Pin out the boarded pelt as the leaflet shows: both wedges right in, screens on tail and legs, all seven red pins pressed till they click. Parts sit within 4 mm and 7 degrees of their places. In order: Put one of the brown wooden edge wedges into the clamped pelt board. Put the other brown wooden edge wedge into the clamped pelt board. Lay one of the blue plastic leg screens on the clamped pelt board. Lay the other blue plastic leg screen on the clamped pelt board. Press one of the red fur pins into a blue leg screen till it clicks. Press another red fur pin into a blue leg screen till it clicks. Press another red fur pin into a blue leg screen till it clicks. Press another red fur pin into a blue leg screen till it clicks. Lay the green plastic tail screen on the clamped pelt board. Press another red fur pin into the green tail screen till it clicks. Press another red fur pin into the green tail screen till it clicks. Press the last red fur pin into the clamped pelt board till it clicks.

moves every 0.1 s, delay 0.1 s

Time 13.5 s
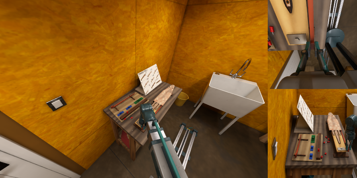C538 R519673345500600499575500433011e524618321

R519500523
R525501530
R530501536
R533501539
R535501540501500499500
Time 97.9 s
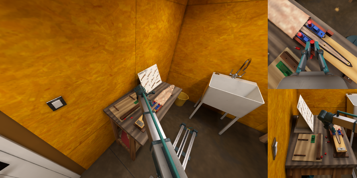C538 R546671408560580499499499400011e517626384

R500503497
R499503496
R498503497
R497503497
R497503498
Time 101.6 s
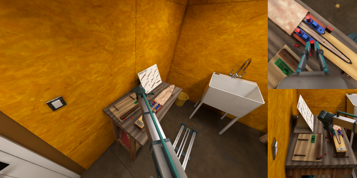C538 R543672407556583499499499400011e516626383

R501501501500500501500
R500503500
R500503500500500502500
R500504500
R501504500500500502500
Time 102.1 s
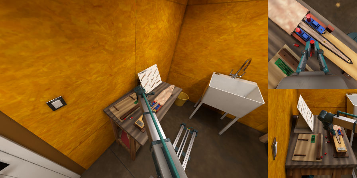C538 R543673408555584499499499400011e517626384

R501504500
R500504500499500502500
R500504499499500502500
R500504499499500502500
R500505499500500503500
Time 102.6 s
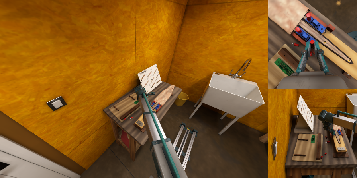C538 R543674408553585499499499400011e518626384

R500505500
R500504500
R500504500500500502500
R500503500
R500501501500500500500
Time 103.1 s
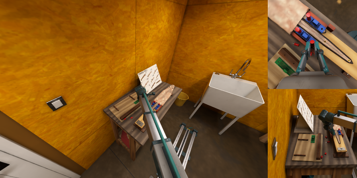C538 R543674408552586499500500400011e518625384

hold
hold
hold
hold
R500501500500500500510
R500501500500500500507
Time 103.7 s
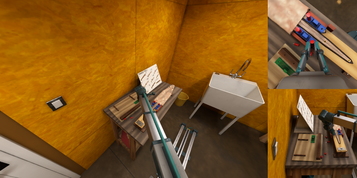C538 R543674408552585499499499400012e518625384

hold
hold
R500499500
R501498500
R503496500
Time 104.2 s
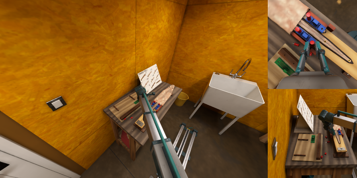C538 R543674408552585499499499400019e518626384

R506492500
R508489500
R509487500
R509487500
R508489500
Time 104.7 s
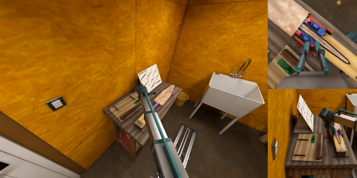C538 R545669405552585498498499400019e519621381

R506492500
hold
hold
hold
hold
R500500500500500500482
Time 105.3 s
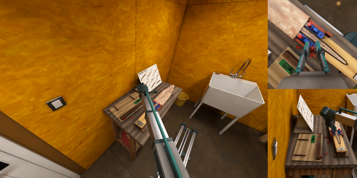C538 R547668408552585499499499400019e522620384

hold
hold
hold
hold
hold
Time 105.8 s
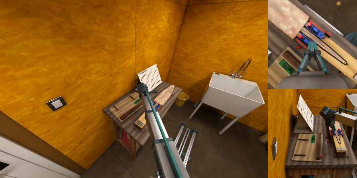C538 R546667405552585498498499400000e520619381

hold
R500501500
R500503500
R500506500
R500508500
R500508500
R499507500
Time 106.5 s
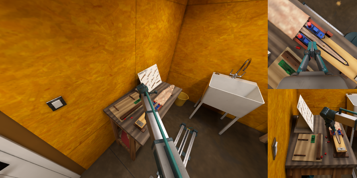C538 R548669408552585499499500400000e522622384

hold
hold
R499503500
R499500500
hold
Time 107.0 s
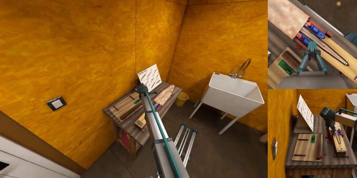C538 R545670411553585499499500400000e520623387

R499500500
hold
hold
R500503500
R500505500
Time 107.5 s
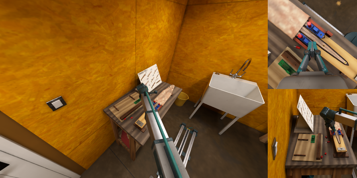C538 R547669408552585499499499400000e522621384

R500507500
R500509501
hold
hold
R499504501
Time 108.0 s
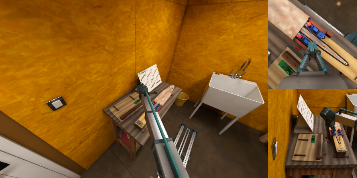C538 R545670411553585499499500400000e520623387

R499500500
R499499500
hold
hold
hold
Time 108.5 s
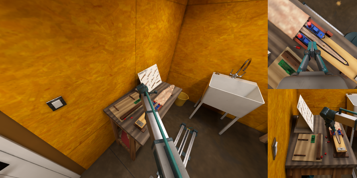C538 R547669408552585499499499400000e522621384

R500498500500500500524
R500496501499499501500
R500493500498495503500
R500492500495491507500
R499492500492484511500
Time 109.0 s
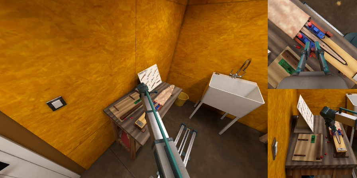C538 R547667408550587499503497400028e523619383

R499492500490478516500
R499495501488472520500
R500497500488467522500
R499498501490464523500
R499499500492463524500
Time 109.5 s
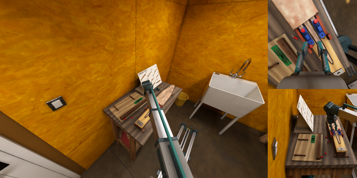C538 R547665408530595499536488407030e531614383

R499499500494466522500
R500499500496470519500
R500499500498477515500
R499499500500484511500
R499499500500491506500
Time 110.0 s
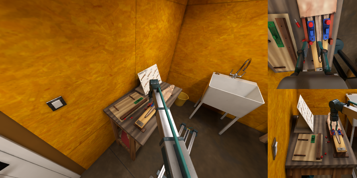C538 R545664405503600500572498431030e544610380

R500500500
R500500500500498501500
hold
hold
hold
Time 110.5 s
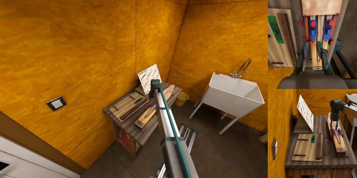C538 R545664405500600500575500434030e545609380

hold
R500500500500498501500
R500501500500494503500
R500501500501488505500
R500502500502482508500
R500502499503477511500
R500502499504473512500
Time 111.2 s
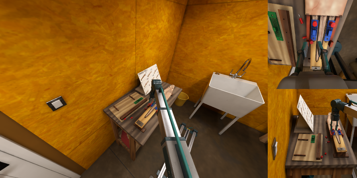C538 R545664405494600501583505444030e549610379

R500502499504473513500
R500502499505474512500
R500501499504480509500
R501501499504486506500
R500500499502492504500
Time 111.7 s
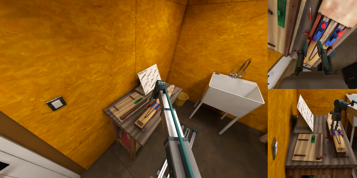C538 R545665404479598502595521475030e556612378

hold
hold
hold
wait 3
R500502500500500500494
R499505500
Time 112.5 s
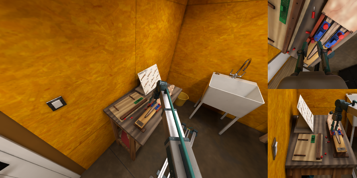C538 R545665404476597502595524480030e557612378

R498509500500500501500
R498512501500500502500
R497514501
R498514501501500502500
R498512501
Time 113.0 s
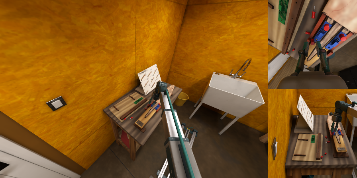C538 R546669407475597501595525482024e559616382

R498508500
R499505500
hold
hold
hold
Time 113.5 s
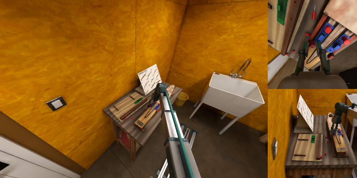C538 R544671404474596503594527480024e557618378

hold
R500500500500500500476
hold
hold
hold
hold
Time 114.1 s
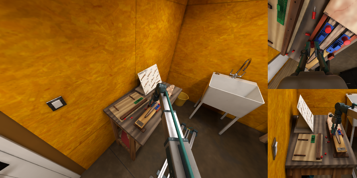C538 R544671404473596503594527480012e557618378

hold
R500499500
R501498500
R502495500
R503491500
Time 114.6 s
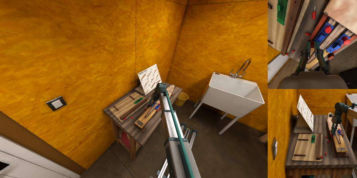C538 R544671404473596503594527480011e557617378

R503486499499503499500
R504481499498507498500
R504478500496514495500
R504478501494521492500
R503482501493529489500
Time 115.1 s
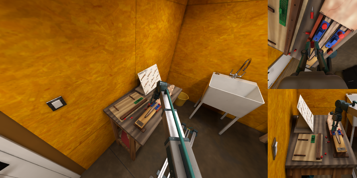C538 R546664404478597502592522468011e557611378

R502490501493535487500
R502497501494536486500
R502503501496534487500
R501506501497528489500
R501507501498521492500
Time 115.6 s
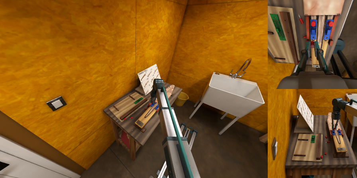C538 R548663408495600500573504431011e550609383

R501505500499514494500
R501503500
hold
hold
hold
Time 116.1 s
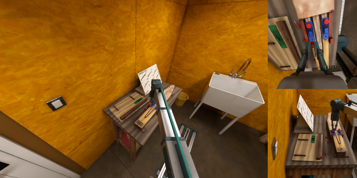C538 R548665408500600500564500423011e548611383

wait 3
R500502500
R500504500
R499506500
R499508500
R499510500
R500512500
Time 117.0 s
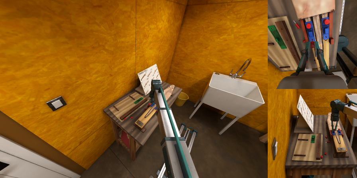C538 R547665405500600500562500422011e546611380

R500511500
R500510500
R500507500
hold
R500504501
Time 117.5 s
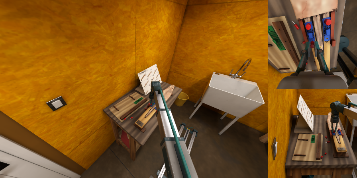C538 R548670408500600500564500423011e548615383

hold
hold
R500503501
R500505501
R500508501
R500509501
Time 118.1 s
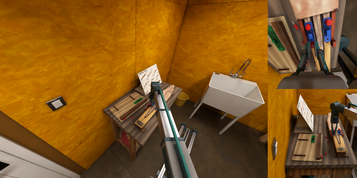C538 R548671408500600500564499423011e548616383

R500511501
R500511501
hold
hold
R500503501
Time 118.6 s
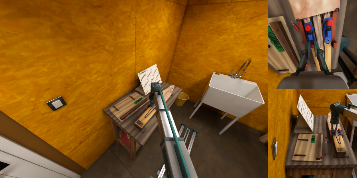C538 R548673408500600500564500423011e548618384

R500501501
R500500501
hold
hold
R500500501500500500516
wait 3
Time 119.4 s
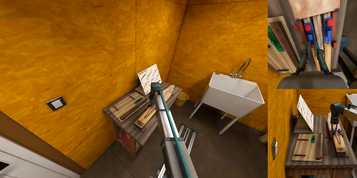C538 R548673408500600500564500423015e548617383

hold
hold
hold
R500498500
R499495499
R495489499500497500500
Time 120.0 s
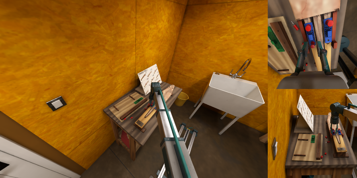C538 R547671405500600500562500422028e546616380

R489486498500494500500
R484488497500490500500
R480494495500488500500
R481505495500488500500
R484514496500490500500
